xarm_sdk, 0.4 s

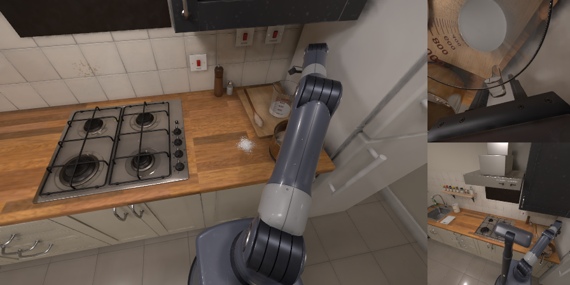R 595 -390 120, -11 -19 -98, 78 -63 3, 44. Base. Head -10 52. Camera 16 139 675, 61 -11 -79, -17 -99 0
arm.set_servo_cartesian([594.8, -390.1, 120.1, 178.1, 12.4, 50.4])
arm.set_gripper_position(343)
base.move(0.0, 0.0, 0.0)
head.move(-9.9, 51.9)

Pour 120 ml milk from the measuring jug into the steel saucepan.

arm.set_servo_cartesian([596.2, -387.1, 111.0, 179.7, 11.8, 49.2])
arm.set_gripper_position(34)
base.move(0.0, 0.2, 0.0)
